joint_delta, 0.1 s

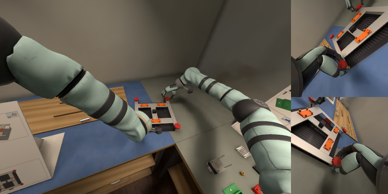R joints 74 60 -55 62 136 -81 -37, 630 -285 47, -1 0 -100, 35 94 -1, 24, tips 12 22 104, 20 58 105, 6 58 105. L joints 138 18 -121 112 85 -61 148, 448 -52 48, 0 0 -100, -100 1 0, 25, tips 13 -21 104, 20 -58 105, 5 -59 105. Torso joints 181. Base. Head -12 30. Camera 191 -22 483, 73 -18 -66, -20 -98 4

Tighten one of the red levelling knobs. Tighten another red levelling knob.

R489580445667306715789485t502513496i499493498m499493498 L445593510543297610307485t501486496i499508498m500507498
